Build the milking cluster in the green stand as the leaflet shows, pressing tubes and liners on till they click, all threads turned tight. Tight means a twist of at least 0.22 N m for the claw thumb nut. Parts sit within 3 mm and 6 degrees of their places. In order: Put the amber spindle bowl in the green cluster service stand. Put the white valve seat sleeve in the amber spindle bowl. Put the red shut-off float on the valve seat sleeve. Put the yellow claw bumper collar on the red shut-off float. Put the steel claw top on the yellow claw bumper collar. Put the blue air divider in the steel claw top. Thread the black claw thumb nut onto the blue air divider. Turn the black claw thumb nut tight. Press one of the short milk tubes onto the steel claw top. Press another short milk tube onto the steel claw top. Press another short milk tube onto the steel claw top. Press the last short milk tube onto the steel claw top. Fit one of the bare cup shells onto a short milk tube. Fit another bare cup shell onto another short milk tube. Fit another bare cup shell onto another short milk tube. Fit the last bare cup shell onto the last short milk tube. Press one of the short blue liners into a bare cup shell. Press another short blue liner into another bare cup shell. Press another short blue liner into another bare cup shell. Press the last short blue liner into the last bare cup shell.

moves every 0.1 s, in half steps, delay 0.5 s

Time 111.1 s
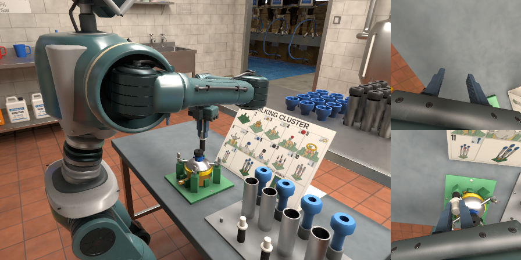C524 R508615485501600500582499442015e536549417 L460622538500600500600500491046e392539549

R502448496500498500510
R510440469500494500500
R518448437500490500500
R524470412500490500500
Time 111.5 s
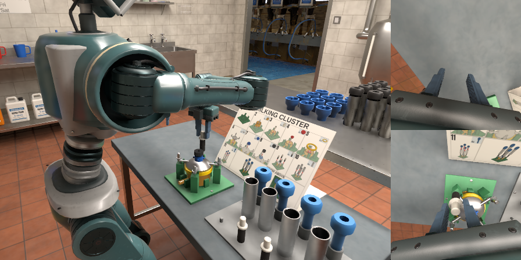C524 R508615485501600499581499442030e536549417 L460622538500600500600500491046e392539549

R527492403499490499500
R529508399497490500500
R528514398499490501500
R528518398499490501500
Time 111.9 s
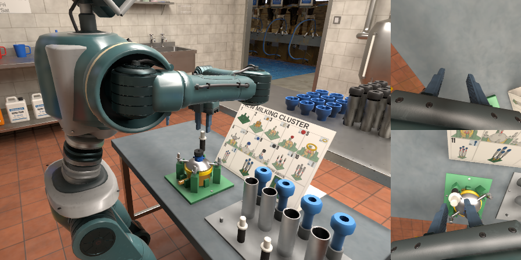C524 R508606483501600499583499444039e538544415 L460622538500600500600500491046e392539549

R526520399499490501500e509500396
R526520399500490500500e501498392
R528520400500492500500e494498388
R529522399497492500500
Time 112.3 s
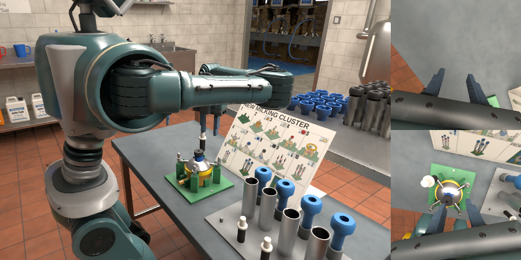C524 R515603460501600499587499451040e547542390 L460622538500600500600500491046e392539549

R529520402499490499500
R528524400500490500500
R528526400500492500500
R528530400499492501500
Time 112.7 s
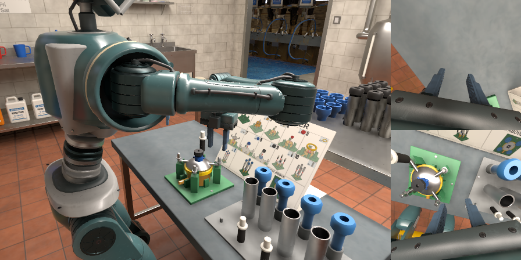C524 R520607439500600499590499457040e547543367 L460622538500600500600500491046e392539549

R526534405499490501500
R526542408499490499500
R524548417499490499500
R518548443500492500500
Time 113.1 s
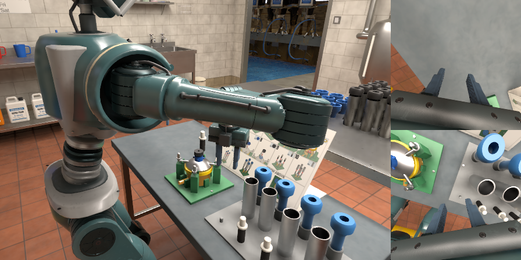C524 R526612418500600499593500463040e540543343 L460622538500600500600500491046e392539549

R510542469500494500500
R503524489
R500508497
hold
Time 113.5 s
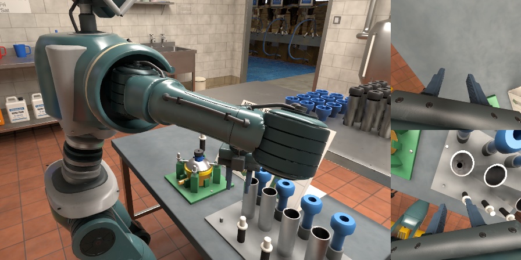C524 R530618400499600499595500469040e531543328 L460622538500600500600500491046e392539549

hold
R501520501500500500489
R501540501
R503550500e516508520
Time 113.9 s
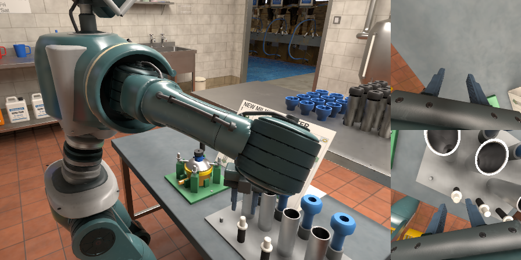C524 R532626392499600499596500474040e526543323 L460622538500600500600500491046e392539549

R500548500
R500534500499500499500
R499520499500500500471
R500508500500500500500
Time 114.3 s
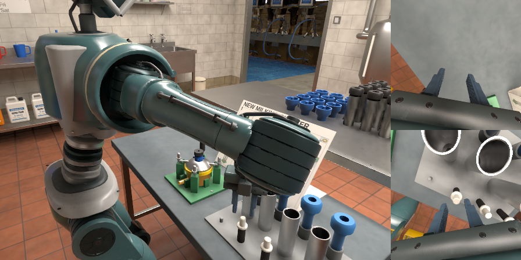C524 R532630392499600499596500473029e527545324 L460622538500600500600500491046e392539549

hold
R500502500
hold
hold
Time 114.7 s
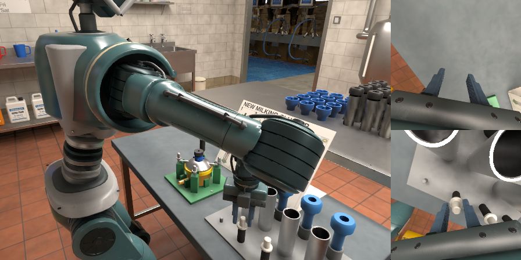C524 R532638392499600498596500473025e529546327 L460622538500600500600500491046e392539549

R500498500
R500482500
R500462503
R492444515
R479434530
R467434553
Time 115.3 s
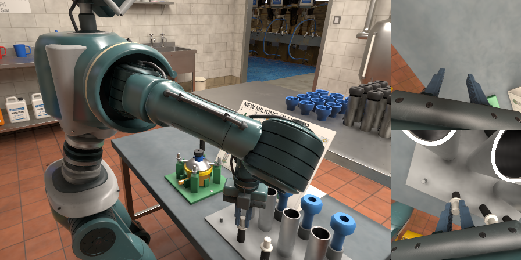C524 R532638392499600498596500473015e529546327 L460622538500600500600500491046e392539549

R455444569
R449452580
R449458583e553504590
R448462584e552500599
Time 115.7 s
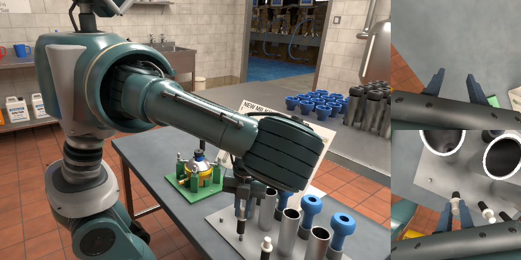C524 R531627395500600498596500473015e529544326 L460622538500600500600500491046e392539549

R445466584e546500611
R445468587e538500615
R445470587e528500618
R445470587e518498620
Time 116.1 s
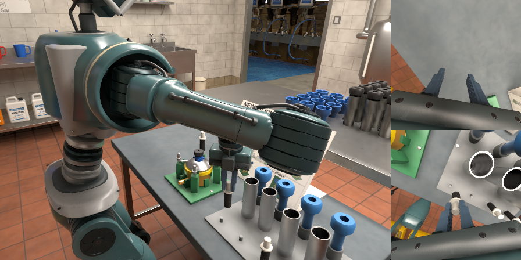C524 R521617411500600498596499473015e539545341 L460622538500600500600500491046e392539549

R445470587e507494622
R445472587
R445474587
R445476587
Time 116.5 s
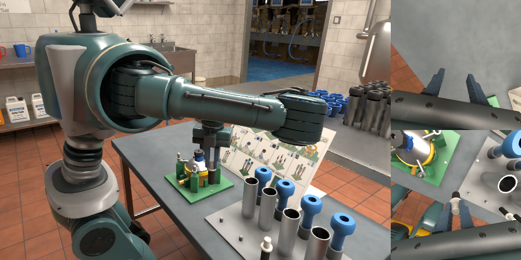C524 R510610429501600498596499473015e547545365 L460622538500600500600500491046e392539549

R445480587
R445492587
R448502582
R463518560
